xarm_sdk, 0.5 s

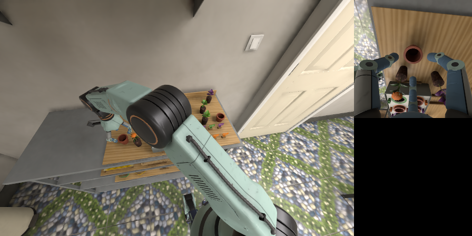R 421 451 106, -1 1 -100, 90 -43 -1, 70, tips 0 -43 147, 37 21 147, -37 22 147. Base. Camera 48 198 668, 60 -10 -79, -16 -99 0
arm.set_servo_cartesian([421.0, 451.5, 106.0, -179.4, -0.2, 64.7])
arm.set_gripper_position(420)
arm.move_thumb(0.0, -43.0, 147.1)
arm.move_index(37.2, 21.4, 146.9)
arm.move_middle(-37.5, 21.6, 147.1)
base.move(0.0, 0.0, 0.0)

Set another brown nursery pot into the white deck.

arm.set_servo_cartesian([421.7, 453.0, 76.6, -179.4, -0.4, 64.7])
arm.set_gripper_position(419)
arm.move_thumb(0.0, -43.2, 147.0)
arm.move_index(37.5, 21.4, 146.9)
arm.move_middle(-37.1, 21.3, 147.2)
base.move(0.0, 0.1, 0.0)
